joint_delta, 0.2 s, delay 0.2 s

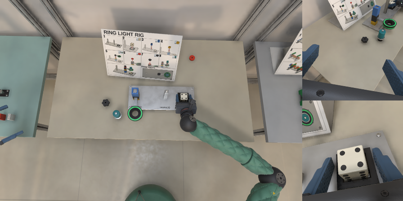R joints 69 44 -72 111 -154 72 67, 895 -159 38, 83 2 -55, 2 -100 0, 66. L joints 31 70 12 102 110 -83 138, 680 594 340, 58 -65 -50, -81 -53 -24, 110. Torso joints 533. Base. Camera 587 29 1106, 25 0 -97, 4 -100 1

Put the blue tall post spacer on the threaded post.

R508530519569523546505496 L500500501500500500500500 B500500500
